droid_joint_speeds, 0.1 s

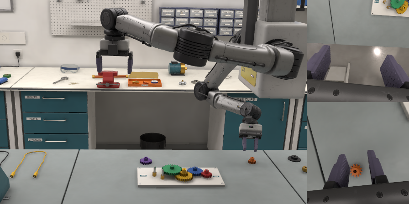R joints 27 38 -127 137 -27 -61 -133, 34 -44 78, 13 66 -74, 98 -20 0, 36. L joints 101 29 -88 76 -82 99 -49, 613 167 465, 0 0 -100, -99 12 0, 94. Torso joints 505. Camera 552 1506 746, -5 -96 -29, -100 5 2

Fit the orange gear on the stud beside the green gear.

[-0.08, 0.00, -0.01, -0.18, -0.12, 0.12, 0.09, 0.62, 0.00, 0.00, 0.00, 0.01, 0.00, 0.00, 0.01, 0.00, 0.000]
